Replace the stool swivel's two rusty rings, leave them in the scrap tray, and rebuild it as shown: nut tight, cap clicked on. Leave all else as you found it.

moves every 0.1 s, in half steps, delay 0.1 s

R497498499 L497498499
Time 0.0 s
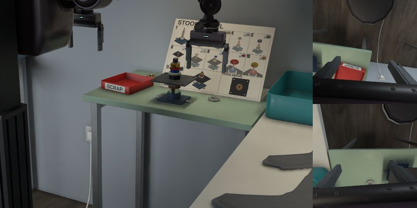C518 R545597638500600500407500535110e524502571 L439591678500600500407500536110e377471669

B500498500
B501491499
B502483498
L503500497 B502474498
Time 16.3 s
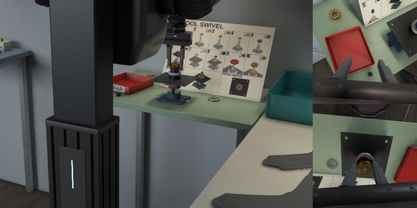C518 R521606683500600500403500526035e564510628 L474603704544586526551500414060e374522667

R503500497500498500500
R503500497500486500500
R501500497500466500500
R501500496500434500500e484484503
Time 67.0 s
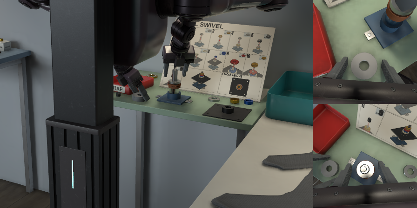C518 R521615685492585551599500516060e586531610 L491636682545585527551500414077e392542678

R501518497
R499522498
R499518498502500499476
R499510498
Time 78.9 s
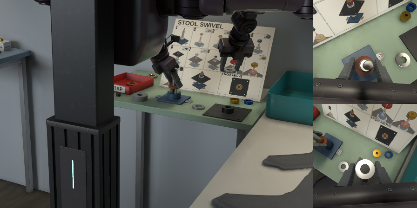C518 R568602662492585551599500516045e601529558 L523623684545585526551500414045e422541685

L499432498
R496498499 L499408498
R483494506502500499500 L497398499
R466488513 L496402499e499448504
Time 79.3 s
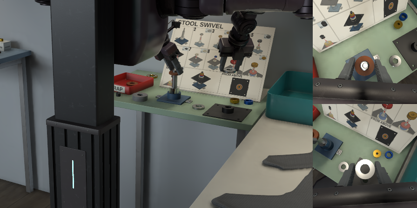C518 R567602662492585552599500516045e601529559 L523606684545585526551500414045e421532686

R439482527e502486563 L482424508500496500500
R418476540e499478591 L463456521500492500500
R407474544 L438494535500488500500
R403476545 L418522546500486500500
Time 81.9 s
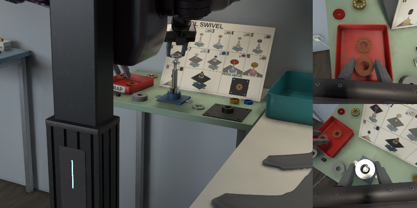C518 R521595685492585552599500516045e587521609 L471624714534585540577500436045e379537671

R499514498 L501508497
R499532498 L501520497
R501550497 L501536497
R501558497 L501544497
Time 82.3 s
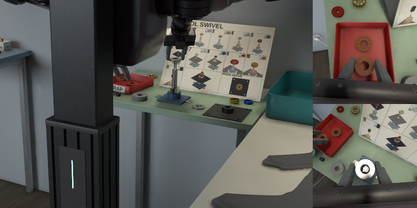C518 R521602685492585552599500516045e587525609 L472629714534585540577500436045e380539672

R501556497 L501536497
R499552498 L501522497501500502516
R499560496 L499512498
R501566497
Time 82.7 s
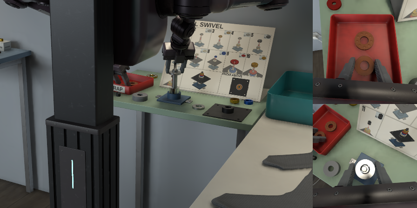C518 R521615685492585552599499516045e587532610 L472635714533585540577500436045e381541672

R501554497501500502500
R499534496501500502519e497514503
R499516496
R499504498 L499496498
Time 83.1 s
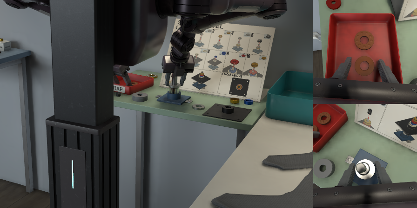C518 R521624685491585552599500516045e586536611 L472636714533585540577500436061e381541672

L500482500
L504468505500500500507
L519456532502496499500
R503496497 L533452561502494499500e543484528
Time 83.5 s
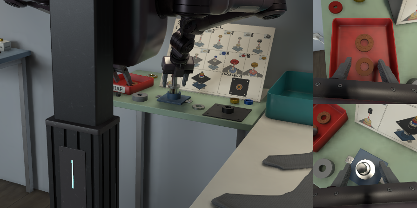C518 R521624685491585552599500516064e586536611 L473630718533585541578500437061e382540673

R504484494500496500500 L543462578500494500500
R511472488500492500500 L547474590500492500500
R532476462500480500500 L549486591500492500500
R553486438500470500500 L549492591500492500500
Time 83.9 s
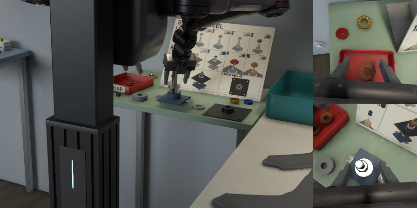C518 R524620682488585551597500524064e590533604 L483624737531585542581500442068e396538680

R563498424500464500500 L551496588500492500500
R566510421500462500500 L551502588502492499500
R563524428500464500500 L547512590502492499500
R554532440500466500500 L542518583500494500500
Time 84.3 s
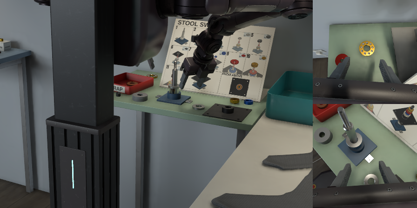C518 R538622666474585546587500549064e600532580 L494625758528585544585500447068e417541685

R529534467500472500500e505502471 L530518559500496500500
R506530494500482500500e497504511 L516516537503496501500
R495516504e496506520 L504510518
R494504500500498500500e497504511
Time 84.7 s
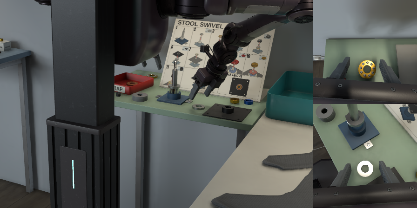C518 R542629662468585541579500561064e600533577 L500629767526586545586500449068e432544684

Re497500509
hold
hold
hold
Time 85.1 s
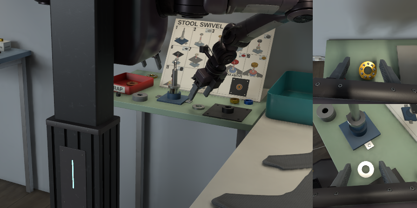C518 R542629662467585542579500562064e600533577 L500629767526585545586500449068e432544684

hold
R498498501
L495498497
hold
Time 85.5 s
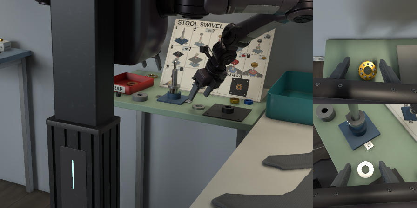C518 R542629662467585542579500562064e600533577 L499629767526585545586500449068e432544684

R497500499
L497498497
hold
R499506498 L497500492
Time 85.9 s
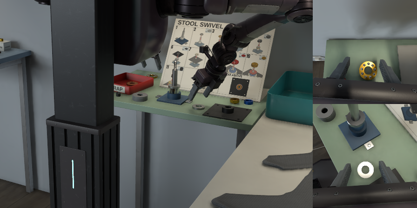C518 R542629662467585542579500561064e600533578 L499629768526585545586500449068e432544684

R499522498 L501504483
R499532498499500498500 L501514478
R497532499 L502528480
R497524499500500500472 L501532483
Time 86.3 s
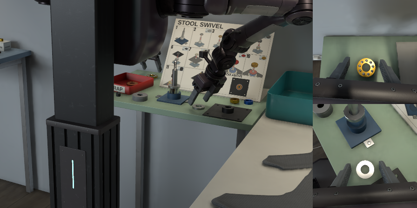C518 R542635662468585541579500561064e600536580 L500633764526585545586500449068e431546684

R499512498 L501524489
R499502498 L499514496499500498472
hold
L497502497
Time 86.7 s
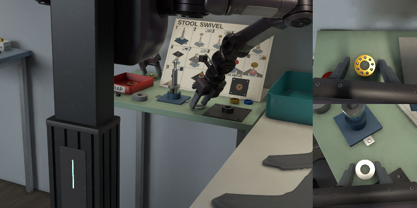C518 R542637662468585541579500562045e599536580 L500637763527585545586500449068e431548683

hold
hold
hold
R499496498
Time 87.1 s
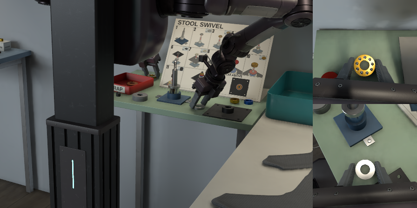C518 R542637662468585541579500562045e599536580 L500637763527585545586500449048e431548683

R499492498
R497486499 L499494496
R497478499 L499492496
R508462497500506500500 L497482497
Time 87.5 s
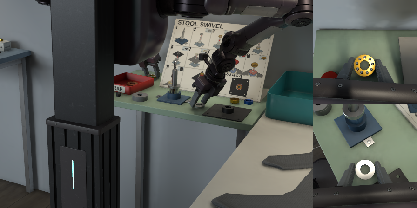C518 R542634662468585541579500561045e600535579 L500636763527585545586500449048e431548683

R522444497500518500500 L496472495
R539434497500526500500 L494454481502504499500
R550430498500530500500 L492436458500510500500
R556430498500532500500 L493426441500514500500
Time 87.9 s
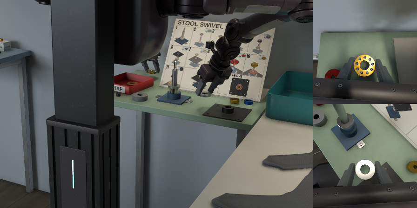C518 R550621662475585546589500547045e601531569 L500627759528585544584500446048e423543685

R559434499500532500500 L500426430500516500500e446460503
R559438499499530498500 L507432422500516500500e460464501
R558440497499530498500 L514438415498516501500e466468499
R548452499500524500500 L519444411498516501500
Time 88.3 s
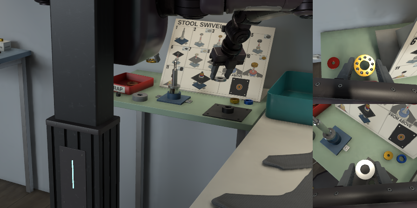C518 R563607662487585551597500524045e601528560 L501612742534585541577500436048e411534685

R531466498500516500500 L523448410500516500500
R516482499500510500500 L526452409500516500500
R504492499 L530458406498516501500
L530462408498516501500
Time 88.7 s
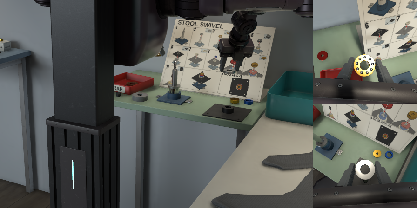C518 R568602662491585552599500516045e601528557 L507602722538585536569500427048e408530684

L533466404500516500500
L535470404500516500500
L539472403500516500500
R499498498 L538480407500514500500e542488507
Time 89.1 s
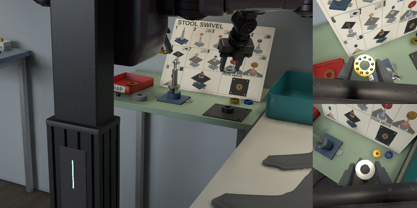C518 R568602662491585552599500516045e601528557 L515595701542585531559500419048e412528685

L539488409500514500500e548488505
Re500496506 L532496424498514501500
L519506449498510501500
L509508472
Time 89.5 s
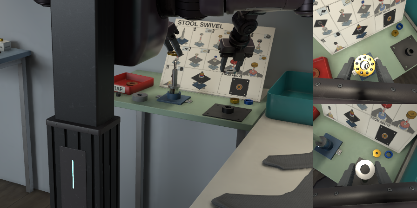C518 R568602662491585552599500516045e601527558 L522594685544585527552500414048e420526686

L501504489499502498500
hold
hold
hold
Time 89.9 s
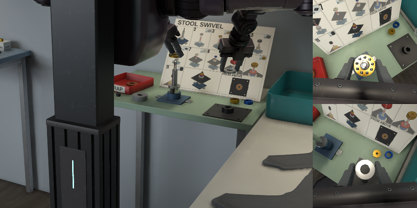C518 R568602662491585552599500516045e601527558 L523595684545585526551500414048e420526686

R497498499 L499514498
L499532498
L497548499
L496556501
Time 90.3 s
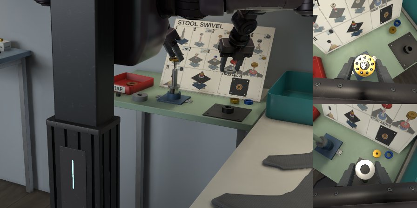C518 R568602662491585552599500516045e601527558 L523602684545585526551500414048e421530686

L496554499
L497548499
L497554499502500499500
L497560499
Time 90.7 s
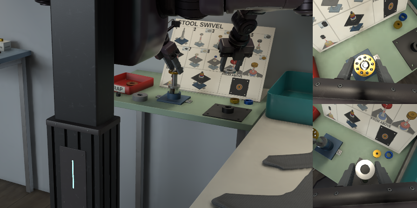C518 R568602662491585552599500516045e601527558 L523614684545585527551500414048e421537685

L497548499
L497530499500500500520
L497514499
L497504499
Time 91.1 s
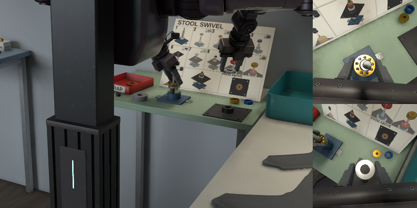C518 R568602662491585552599500516045e601527558 L523622684545585527551500414049e422541685

hold
hold
hold
R496496499
R483492506 L497486497
